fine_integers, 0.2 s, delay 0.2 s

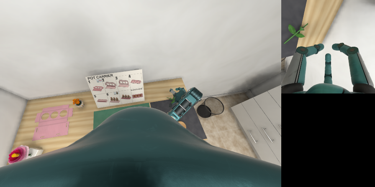R 476 -260 183, 76 14 -64, 64 6 77, 27, tips 0 -22 153, 19 11 152, -19 11 152. Base. Camera 92 0 898, 46 0 -89, -1 -100 0
47560,-25990,18280,16156,18390,9055,2723,0,-2238,15269,1888,1090,15242,-1868,1079,15225,0,0,0

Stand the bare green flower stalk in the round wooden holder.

49595,-27590,18309,16211,22537,5986,3001,0,-2309,15293,1945,1130,15186,-2052,1181,15237,-23,0,2
